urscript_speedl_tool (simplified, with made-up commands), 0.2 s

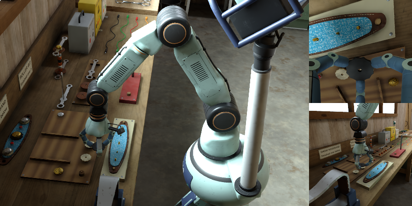R -132 1027 1107, 0 100 0, -75 0 -66, 44, tips 0 -32 134, 26 15 132, -26 15 132. Base. Camera 1090, 5 59 81, 100 -8 0

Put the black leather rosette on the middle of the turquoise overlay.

speedl(in_tool([-0.062, -0.219, 0.006, 0.01, 0.01, -0.04]), a=5)
rq_move(202)
set_thumb([0.000, 0.000, 0.000])
set_index([0.000, 0.000, 0.000])
set_middle([0.000, 0.000, 0.000])
set_base([0.000, 0.000, 0.00])
